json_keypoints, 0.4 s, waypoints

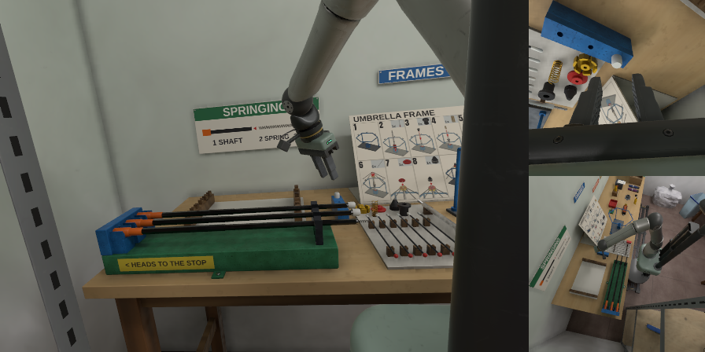R 533 200 111, 24 -32 -91, 80 60 0, 31. Camera -229 264 289, 96 15 -22, 13 -99 -9
{"arm": {"points": [503.7, 239.3, 220.3, 512.3, 185.0, 110.6, 553.3, 216.0, 110.5]}}

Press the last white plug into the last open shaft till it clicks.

{"arm": {"points": [503.3, 237.8, 145.0, 528.8, 161.2, 52.7, 569.8, 192.1, 52.6]}}
